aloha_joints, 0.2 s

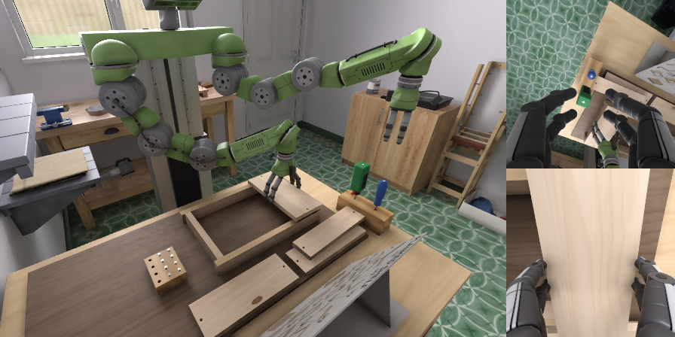R joints -57 26 28 58 59 -147 26, 373 243 86, 0 -1 -100, 0 100 -1, 123, tips 18 -70 148, 18 69 147, -18 69 147, -18 -70 147. L joints 26 78 28 8 63 -152 153, 633 464 364, 0 0 -100, 42 -91 0, 42, tips 18 29 147, 18 -29 147, -18 -29 146, -18 28 146. Torso joints 692. Base. Camera 1000 -329 700, -71 48 -52, 57 82 -1
[0.448, 1.359, 0.497, 0.143, 1.108, -2.651, 2.664, 0.33, 0.018, 0.029, 0.147, 0.018, -0.029, 0.147, -0.018, -0.029, 0.146, -0.018, 0.028, 0.146, -0.989, 0.458, 0.490, 1.005, 1.035, -2.573, 0.455, 0.98, 0.018, -0.070, 0.148, 0.018, 0.069, 0.147, -0.018, 0.069, 0.147, -0.018, -0.070, 0.147, 0.692, 0.000, 0.000, 0.000]

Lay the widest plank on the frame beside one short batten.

[0.448, 1.357, 0.500, 0.142, 1.108, -2.652, 2.664, 0.33, 0.018, 0.029, 0.147, 0.018, -0.029, 0.147, -0.018, -0.029, 0.146, -0.018, 0.029, 0.146, -0.987, 0.459, 0.491, 1.001, 1.042, -2.573, 0.455, 0.86, 0.018, -0.015, 0.147, 0.018, -0.010, 0.135, -0.018, -0.012, 0.134, -0.018, 0.008, 0.138, 0.692, 0.000, 0.000, 0.000]
